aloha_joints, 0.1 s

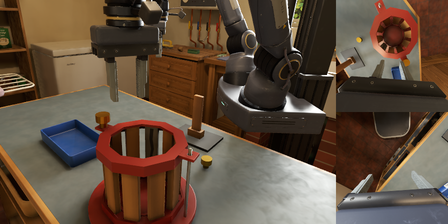R joints -27 31 4 90 -21 71 40, 444 -37 1022, 0 0 -100, 0 100 0, 110. L joints 20 30 -16 59 -9 81 -93, 480 523 1032, 0 0 -100, 87 50 0, 42. Torso joints 496. Base. Camera 402 954 1180, 0 -92 -40, -100 -1 3
[0.348, 0.517, -0.278, 1.026, -0.156, 1.419, -1.615, 0.39, -0.472, 0.539, 0.078, 1.567, -0.358, 1.245, 0.694, 1.00, 0.496, 0.000, 0.000, 0.000]

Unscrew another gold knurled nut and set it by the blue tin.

[0.403, 0.581, -0.187, 0.910, -0.194, 1.471, -2.040, 0.39, -0.472, 0.539, 0.078, 1.566, -0.358, 1.246, 0.694, 1.00, 0.496, 0.000, 0.000, 0.000]
